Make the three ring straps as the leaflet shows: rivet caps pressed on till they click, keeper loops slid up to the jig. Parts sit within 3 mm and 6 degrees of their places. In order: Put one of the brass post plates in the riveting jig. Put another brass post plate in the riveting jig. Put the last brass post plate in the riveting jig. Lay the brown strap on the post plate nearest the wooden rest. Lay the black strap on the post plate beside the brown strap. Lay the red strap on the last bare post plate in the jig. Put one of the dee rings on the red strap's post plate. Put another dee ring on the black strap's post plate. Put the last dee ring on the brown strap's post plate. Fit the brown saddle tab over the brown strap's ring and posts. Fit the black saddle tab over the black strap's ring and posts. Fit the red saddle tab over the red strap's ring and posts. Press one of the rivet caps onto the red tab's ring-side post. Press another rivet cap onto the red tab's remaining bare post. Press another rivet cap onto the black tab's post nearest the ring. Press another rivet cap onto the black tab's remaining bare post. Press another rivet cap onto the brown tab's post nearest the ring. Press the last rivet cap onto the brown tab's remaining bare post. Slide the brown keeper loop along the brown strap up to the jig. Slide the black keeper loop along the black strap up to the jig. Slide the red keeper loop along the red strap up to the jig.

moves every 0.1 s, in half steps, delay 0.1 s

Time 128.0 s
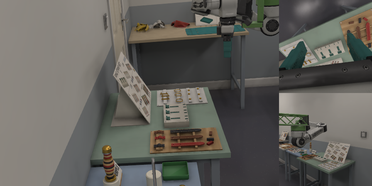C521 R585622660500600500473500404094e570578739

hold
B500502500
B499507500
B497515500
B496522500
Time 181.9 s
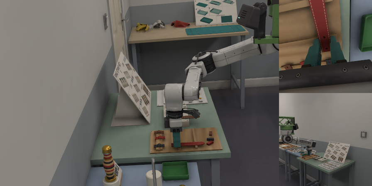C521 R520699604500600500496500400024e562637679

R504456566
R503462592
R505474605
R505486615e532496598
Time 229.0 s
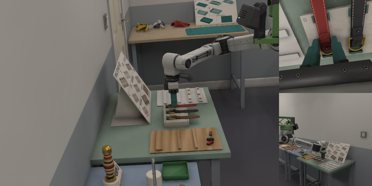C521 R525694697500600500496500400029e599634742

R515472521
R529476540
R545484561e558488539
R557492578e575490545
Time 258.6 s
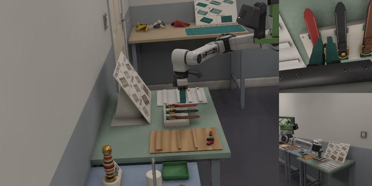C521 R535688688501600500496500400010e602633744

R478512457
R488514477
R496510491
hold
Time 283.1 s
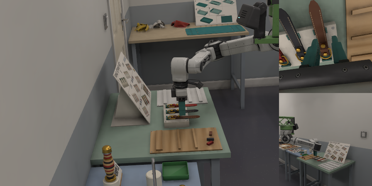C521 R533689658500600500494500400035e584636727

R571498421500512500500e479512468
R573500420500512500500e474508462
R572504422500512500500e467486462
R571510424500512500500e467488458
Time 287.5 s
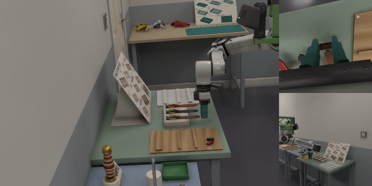C521 R558696661500600500495500400030e595637738

R494500499
R490500500
R486500501
R481498501
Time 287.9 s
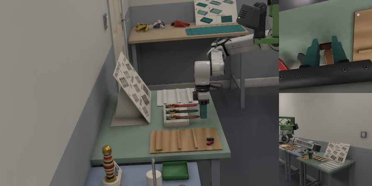C521 R556696661500600500495500400030e595637738

R476498500
R470498500
R468500501
R468500501
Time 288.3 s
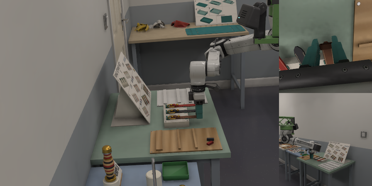C521 R551696661500600500495500400030e593636737

R468500501
R468500501e486490491
R476500500
R486498501
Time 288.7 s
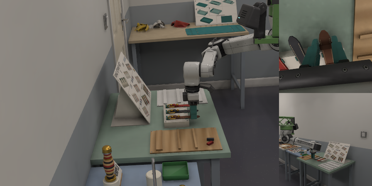C521 R544696662500600500495500400030e590635734

R493498500
hold
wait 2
R502500499500500500510
R502500499500500500509
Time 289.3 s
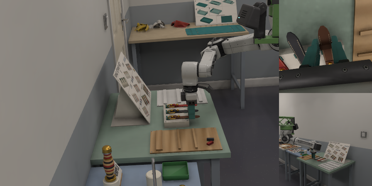C521 R543696662500600500495500400030e589634734

hold
hold
hold
hold
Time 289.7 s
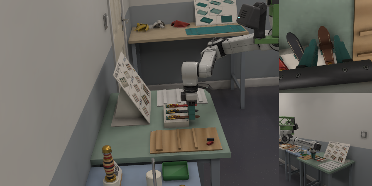C521 R543696661500600500495500400039e589634734

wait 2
R500486500
R502472496500498500500
R506464478500486500500
R514468458500472500500
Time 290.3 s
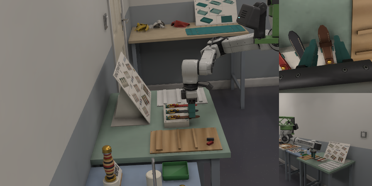C521 R543693661500600500497500400039e589633734

R520476439500450500500
R524486428500434500500e457480457
R525494422500426500500e455482451
R525498422500424500500e454486444
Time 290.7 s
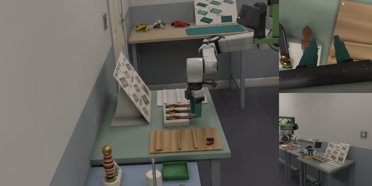C521 R547689647500600500535500406039e582629728

R525500422500422500500e457486445
R525500422500424500500
R525502422500424500500
R525508422500424500500
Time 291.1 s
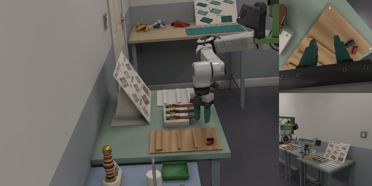C521 R552689631500600500579500439039e572626716

R524518428500430500500
R520524436499440498500
R514526458499462498500
R507522480500484500500
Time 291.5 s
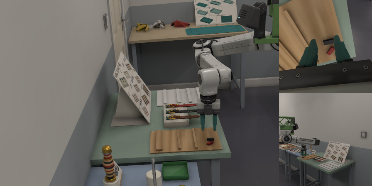C521 R556693617500600500598500482039e566627703

R502514493498496501500
Re499496498
hold
hold
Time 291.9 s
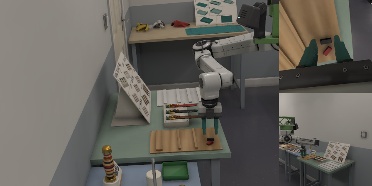C521 R557695615500600500599500486039e565629701

hold
R500508500
R500518500
R500526500
R500526500
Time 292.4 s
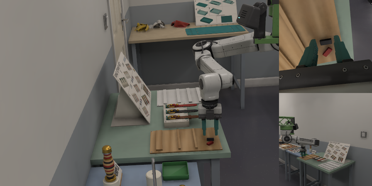C521 R557697615500600500599500486039e565629700

R500520500
R500514500
hold
hold
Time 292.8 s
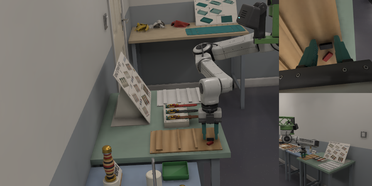C521 R557701615500600500599500486039e566632700

hold
R500500500500500500486
hold
hold
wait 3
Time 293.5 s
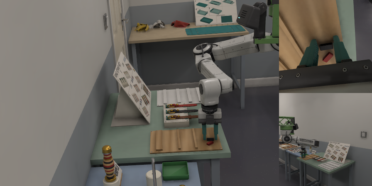C521 R557702615500600500599500486032e566632700

hold
hold
R501492502
R501478502
R501464512500506500500
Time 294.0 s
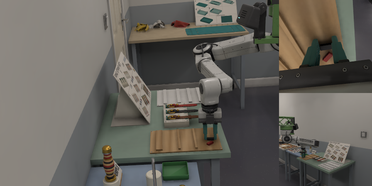C521 R557701615500600500599500486030e566632700

R501454532500514500500
R500456562502532499500
R500468589502558499500e537484584
R502480608500576500500
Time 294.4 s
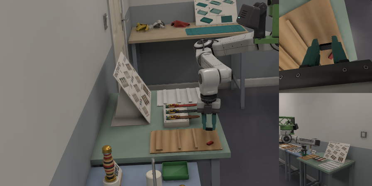C521 R557692624500600500595500469030e568628707

R501488613500580500500
R501494613502580499500
R503498612502580499500e577506588
R504502614500582500500e586508583
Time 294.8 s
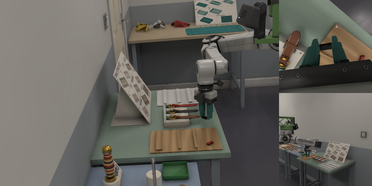C521 R557690648500600500562500422030e581629728

R501504613500582500500e590510576
R501510606502574499500e586512563
R502518595502562499500e578514549
R502524570500544500500e562516534
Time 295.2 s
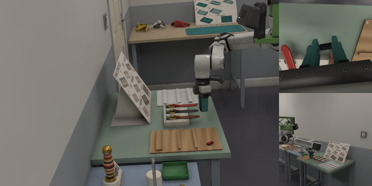C521 R558692670500600500511500401030e600631743

R501526542500522500500
R500520517501508502500
hold
hold
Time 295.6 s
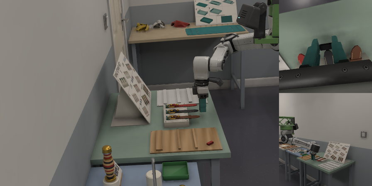C521 R559696678500600500495500400030e609634748

hold
hold
hold
R497500500
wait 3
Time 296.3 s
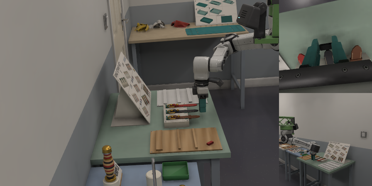C521 R558696678500600500496500400030e609634748

R497500500
R490500500
R484500499
R483500500
R478500501
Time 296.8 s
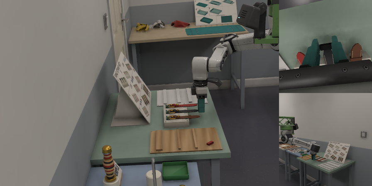C521 R556696678500600500496500400030e608634747

R471498501
R468498501
R468498501
R468500501
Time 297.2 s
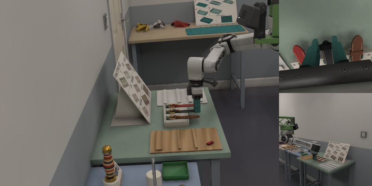C521 R551696679500600500496500400030e605634746

R468500501
R476500500
R486498501
R493498500
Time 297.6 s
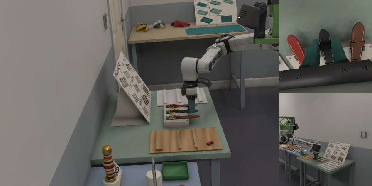C521 R545697679500600500496500400030e601634744

hold
R500500500
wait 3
R500500500500500500510
R500500500500500500509
hold
hold
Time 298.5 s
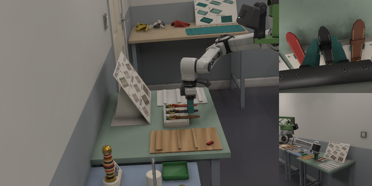C521 R544696679499600500496500400030e601634743

hold
hold
hold
hold
R500484500
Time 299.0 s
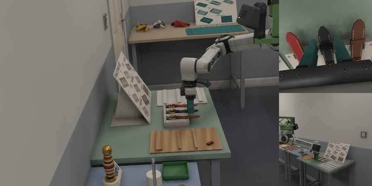C521 R544697679500600500496500400039e601634743

R501470494e490476500
R506464471500506500500
R510466443499512498500
R515476415500524500500
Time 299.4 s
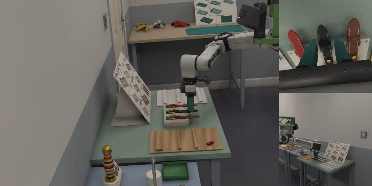C521 R544692677499600500494500400039e599630743

R517486398500534500500
R522496387500540500500e437516437
R522498387500542500500
R519500387500542500500
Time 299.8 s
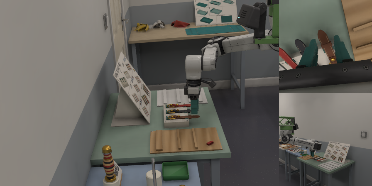C521 R547688657500600500472500404039e587633733

R519500387499542498500
R520500389499542498500
R520500389500540500500e450516405
R520504389500540500500e456512406
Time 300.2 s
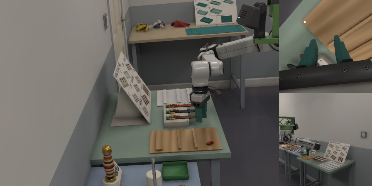C521 R551688633501600500445501417039e575638715

R520508391498540501500
R518516403498534501500
R514524418500526500500
R509526449500516500500
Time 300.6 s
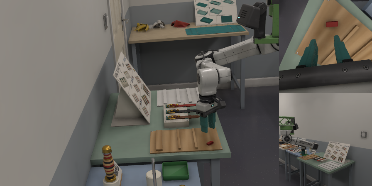C521 R555690611500600500424500435039e567641695

R506524474
R501514492
hold
hold
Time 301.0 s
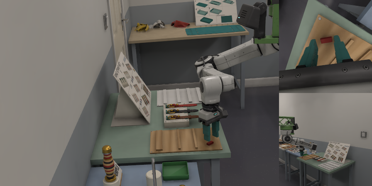C521 R556695603501600500420501441039e566645688

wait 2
R500508500
R500518500e501504502
R500526500e503506500
R500526500
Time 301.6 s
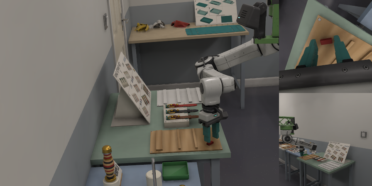C521 R556697603500600500420500440039e566646688

R502522499
R500514500
hold
hold
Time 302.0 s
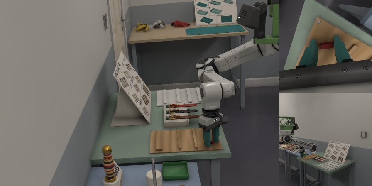C521 R556702603500600500420500440039e567647688

hold
hold
hold
R503500500
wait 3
R500500500500500500486
hold
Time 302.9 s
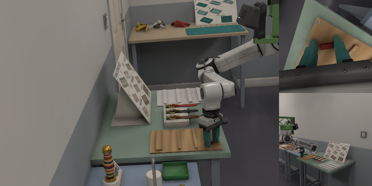C521 R556702603500600500420500440039e567648688

hold
hold
hold
hold
R502492499
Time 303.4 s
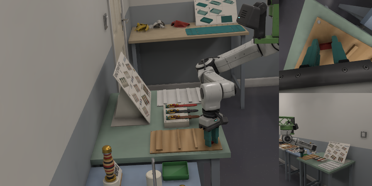C521 R556702603500600500420500440030e567648688

R502478499
R500464510
R500456530500498500500
R500458557500490500500e504474556
